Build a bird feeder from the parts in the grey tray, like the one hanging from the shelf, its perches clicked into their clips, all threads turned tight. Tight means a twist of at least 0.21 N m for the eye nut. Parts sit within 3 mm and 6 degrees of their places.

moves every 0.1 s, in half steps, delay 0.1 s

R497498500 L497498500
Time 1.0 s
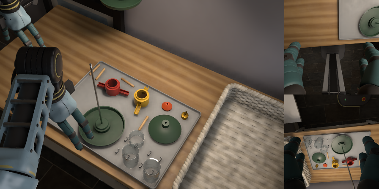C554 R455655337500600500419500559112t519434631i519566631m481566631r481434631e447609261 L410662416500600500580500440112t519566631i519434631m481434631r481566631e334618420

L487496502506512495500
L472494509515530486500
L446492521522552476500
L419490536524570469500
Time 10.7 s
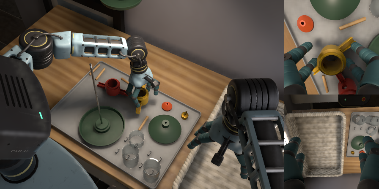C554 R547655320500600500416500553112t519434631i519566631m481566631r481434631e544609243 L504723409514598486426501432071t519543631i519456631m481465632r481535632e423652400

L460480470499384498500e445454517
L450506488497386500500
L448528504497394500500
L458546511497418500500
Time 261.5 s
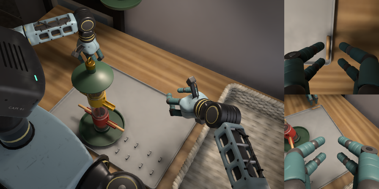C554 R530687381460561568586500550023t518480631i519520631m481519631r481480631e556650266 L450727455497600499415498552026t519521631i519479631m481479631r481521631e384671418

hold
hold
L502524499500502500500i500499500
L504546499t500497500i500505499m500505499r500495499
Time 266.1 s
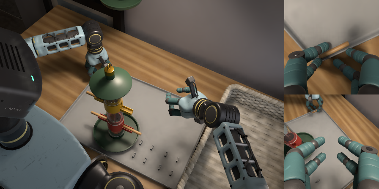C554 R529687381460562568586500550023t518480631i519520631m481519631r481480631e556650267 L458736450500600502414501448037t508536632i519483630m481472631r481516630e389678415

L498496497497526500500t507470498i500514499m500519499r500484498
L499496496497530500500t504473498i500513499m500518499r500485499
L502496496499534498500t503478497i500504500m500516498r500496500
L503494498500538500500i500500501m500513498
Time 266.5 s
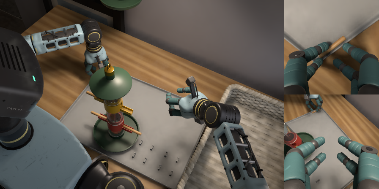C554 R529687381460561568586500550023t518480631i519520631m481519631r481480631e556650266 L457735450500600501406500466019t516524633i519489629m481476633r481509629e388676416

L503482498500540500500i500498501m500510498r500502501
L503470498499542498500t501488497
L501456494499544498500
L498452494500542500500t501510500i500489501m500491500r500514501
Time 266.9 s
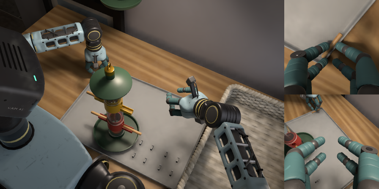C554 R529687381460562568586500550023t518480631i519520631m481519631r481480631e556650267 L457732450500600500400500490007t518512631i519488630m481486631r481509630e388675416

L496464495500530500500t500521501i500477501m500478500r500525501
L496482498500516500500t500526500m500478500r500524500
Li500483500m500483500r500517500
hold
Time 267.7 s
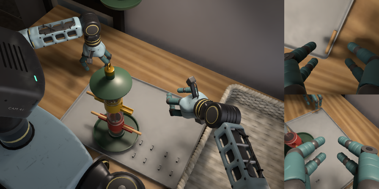C554 R530687381460561568586500550023t518480631i519520631m481519631r481480631e556650266 L456726448500600500401500511054t519535631i519465631m481465631r481535631e386673417

L434504384500528500500t500497500i500503499m500502499r500498499
L429504373500530500500t500495499i500508498m500508498r500492498
L428504369498530501500t500495500i500505500m500505500r500495500
L428504369497530502500t500496499i500506499m500506499r500494499
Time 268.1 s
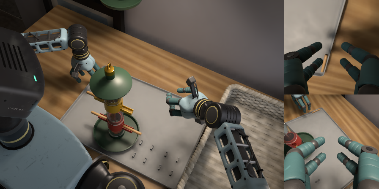C554 R529687381460561568586500551023t518480631i519520631m481519631r481480631e556650266 L446727430500600502403500526034t519525631i519475631m481475631r481525631e371673414

L433508375496528501500t500492498i500512497m500512497r500488497
L444524397496524501500t500498500i500503500m500503500r500497500
L457540424497518500500t500494499i500508498m500508498r500492498
L473550455498510501500t500502502i500495502m500495502r500505502
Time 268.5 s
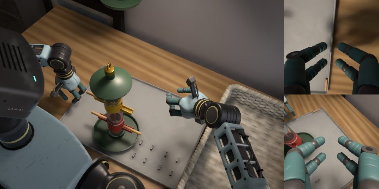C554 R529687381460561568586500551023t518480631i519520631m481519631r481480631e556650267 L435728409500600501409500541016t519518630i519485629m481485629r481515629e358671409

L486550478
L497534492498502501500
L498518497t500502500
L499504498
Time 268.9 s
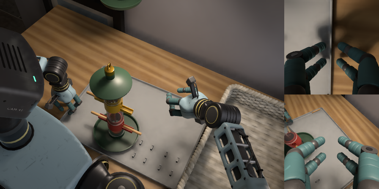C554 R529687381460561568586500550023t518480631i519520631m481519631r481480631e556650267 L432737404500600500411500546021t519519631i519482631m481481631r481518631e356673407

hold
hold
hold
Lt500495500i500505500m500505500r500495500
hold
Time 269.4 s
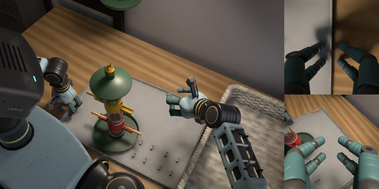C554 R529687381460561568586500550023t518480631i519520631m481519631r481480631e556650267 L432737404500600500411500546023t519520631i519481631m481480631r481519631e356673407

Lt500495500i500505500m500505500r500495500
Lt500495500i500505500m500505500r500495500
Lt500495500i500505500m500505500r500495500
Lt500495500i500505500m500505500r500495500
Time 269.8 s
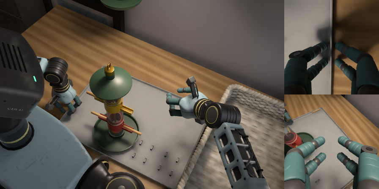C554 R529687381460561568586500550023t518480631i519520631m481519631r481480631e556650267 L432737404500600500411500546011t519513631i519486631m481486631r481513631e356673407

Lt500495500i500506500m500505500r500495500
Lt500495500i500506500m500505500r500495500
Lt500495500i500506500m500501500r500495500
Lt500498499i500504498m500504498r500497498
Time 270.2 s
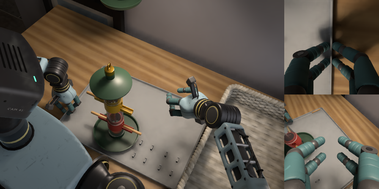C554 R530687381460561568586500550023t518480631i519520631m481519631r481480631e556650267 L432737404500600500411500546002t519508631i519490632m481490632r481508631e356673407

Lt500494497i500511495m500511495r500490495
Lt500489494i500518490m500518491r500484491
Lt500488493i500520489m500520489r500482490
Lt500489494m500519490
Lr500483491
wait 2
L492500509500502500500
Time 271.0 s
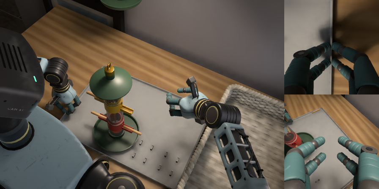C554 R529687381460561568586500550023t518480631i519520631m481519631r481480631e556650267 L432737404500600500411500546000t519507630i519492631m481492631r481507630e356673407

L485500517500504500500
L478500524502506499500
L475500527500506500500
L475500527500506500500
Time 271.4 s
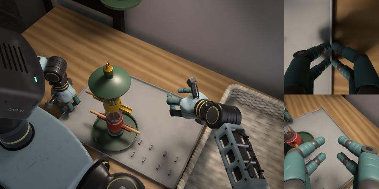C554 R530687381460561568586500550023t518480631i519520631m481519631r481480631e556650267 L431737405500600500412500548000t519506630i519492631m481492631r481506630e355671406

L475500527500506500500
L475500527501506502500
L474500525501508502500
L474500525501508502500
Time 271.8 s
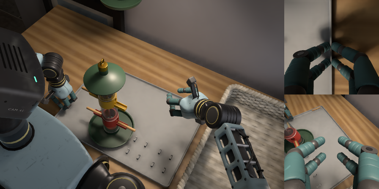C554 R530687381460561568586500550023t518480631i519520631m481519631r481480631e556650267 L428737410500600500414501550000t519506630i519491631m481492631r481506630e352669405

L475500524
L482500519502504499500
hold
hold
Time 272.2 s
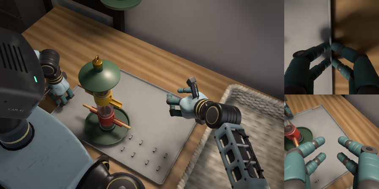C554 R530687381460561568586500550023t518480631i519520631m481519631r481480631e556650267 L424737413500600500415500553000t519506630i519491631m481492631r481507630e350666405

hold
L496500501t500493497i500515493m500514493r500487494
L497500500t500498499i500505498m500505498r500495498
Lt500501500i500499500m500499500r500501500
Lt500503500i500497500m500497500r500503500
Lt500505500i500495500m500495500r500505500
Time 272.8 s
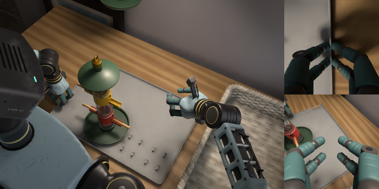C554 R530687381460561568586500550023t518480631i519520631m481519631r481480631e556650267 L424737414500600500416500554000t519507630i519490631m481491631r481507631e349666404

Lt500511501i500490500m500490500r500511500
Li500490500
Li500490500m500495500
Lt500503500i500492500m500497500
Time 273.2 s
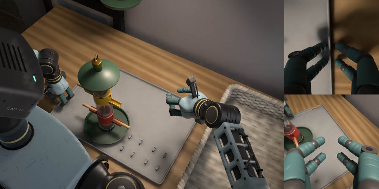C554 R529687381460561568586500550023t518480631i519520631m481519631r481480631e556650267 L424737414500600500416500554016t519516631i519483631m481483631r481516631e349666404

L504488502
L513470508500498500500m500498500
L539458528500496500500i500502500m500499500e535508523
L575458556500494500500i500505500m500501500e570524539
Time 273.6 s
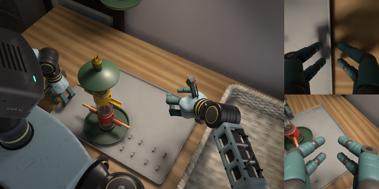C554 R529687381460561568586500550023t518480631i519520631m481519631r481480631e556650267 L425736414500600500416500554027t519519631i519476631m481480631r481519631e350666405

L598462586500498500500m500501500e598532549
L605462611500510500500e616526550
L600468625498514501500
L595476631500508500500
